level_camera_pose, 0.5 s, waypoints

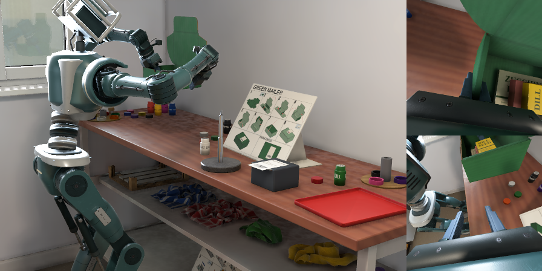R -68 298 2178, -42 64 64, 84 1 55, 49. L -190 304 2524, 44 86 27, 53 -1 -85, 9. Base. Camera 577, 0 22 98, 100 -1 0
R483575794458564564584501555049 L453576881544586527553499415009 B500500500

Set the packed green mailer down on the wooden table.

L453576881544586526553498415000 B501526500
